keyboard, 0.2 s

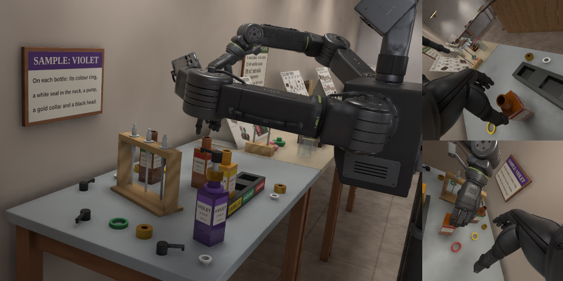R 36 165 1345, 0 100 0, -93 0 -36, 81, tips 13 -10 103, 18 89 104, 3 90 105, -11 90 102, -24 88 86. L 15 269 1225, 0 100 0, -63 0 -78, 68, tips 12 1 105, 18 -80 105, 4 -80 105, -10 -80 102, -23 -79 90. Base. Camera 1249, 2 24 97, 100 -9 0

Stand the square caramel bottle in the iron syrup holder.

L> f20 s1 x1
